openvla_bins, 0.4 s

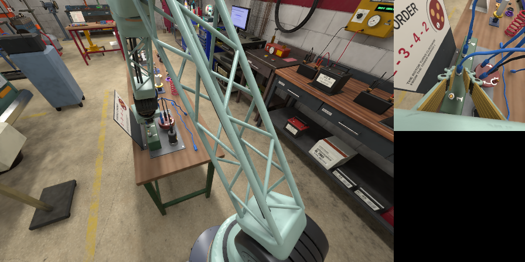R -317 -64 919, -31 17 94, 87 -36 35, 27. Camera 1585, 0 -70 -72

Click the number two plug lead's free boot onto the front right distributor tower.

145 112 69 121 127 135 39
